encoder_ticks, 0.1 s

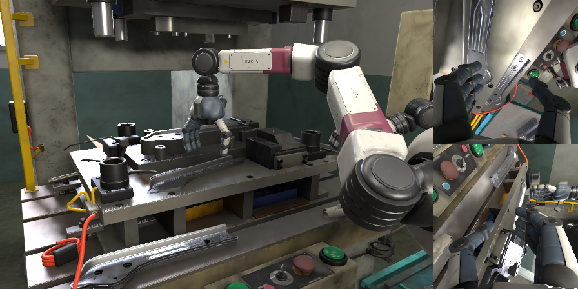R joints 135 28 75 117 -77 -16 4, 516 138 117, 10 88 -47, 3 47 88, 37, tips 0 -30 145, 23 25 146, 0 25 146, -23 25 146. L joints 144 -10 -78 85 57 -88 -19, 558 500 116, -1 0 -100, -62 -79 1, 85, tips 0 52 146, 23 -50 147, 0 -50 147, -23 -50 147. Torso joints 101. Camera -344 541 380, 96 -7 -27, -7 -100 1
3582,2363,2906,3379,1173,1864,2088,37,0,-30,145,23,25,146,0,25,146,-23,25,146,3688,1932,1161,3018,2694,1042,1832,85,0,52,146,23,-50,147,0,-50,147,-23,-50,147,101

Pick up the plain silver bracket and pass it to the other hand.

3654,2284,2702,3383,1219,2157,2052,26,0,-19,142,23,21,145,0,21,145,-23,21,145,3664,1961,1184,2949,2709,1049,1837,86,0,53,145,23,-50,147,0,-51,147,-23,-51,147,102
